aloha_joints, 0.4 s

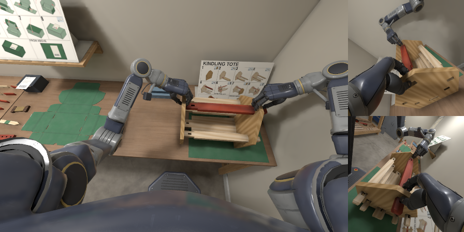R joints 69 66 -66 67 105 -103 -88, 442 -359 1128, 0 16 -99, 4 99 16, 12, tips 16 34 124, 26 61 126, 7 61 125, -10 42 56, -22 42 51. L joints 16 38 -37 89 71 -89 -53, 448 -17 1125, 0 -28 -96, 2 96 -28, 12, tips 15 -34 123, 23 -61 125, 8 -61 126, -10 -43 56, -22 -41 51. Torso joints 760. Base. Head 4 60. Camera 99 6 1605, 50 3 -87, 6 -100 0
[0.288, 0.663, -0.651, 1.556, 1.237, -1.551, -0.917, 0.13, 0.015, -0.034, 0.123, 0.023, -0.061, 0.125, 0.008, -0.061, 0.126, -0.010, -0.043, 0.056, -0.022, -0.041, 0.051, 1.209, 1.148, -1.152, 1.167, 1.835, -1.804, -1.541, 0.12, 0.016, 0.034, 0.124, 0.026, 0.061, 0.126, 0.007, 0.061, 0.125, -0.010, 0.042, 0.056, -0.022, 0.042, 0.051, 0.760, 0.000, 0.000, 0.000, 0.061, 1.048]

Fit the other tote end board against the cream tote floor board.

[0.258, 0.681, -0.663, 1.548, 1.212, -1.540, -0.885, 0.00, 0.018, -0.063, 0.110, 0.021, -0.046, 0.119, 0.006, -0.045, 0.118, -0.010, -0.043, 0.056, -0.021, -0.041, 0.051, 1.208, 1.138, -1.165, 1.181, 1.810, -1.792, -1.534, 0.01, 0.019, 0.063, 0.111, 0.021, 0.043, 0.118, 0.005, 0.045, 0.117, -0.010, 0.043, 0.056, -0.021, 0.041, 0.052, 0.760, 0.000, 0.000, 0.000, 0.058, 1.047]
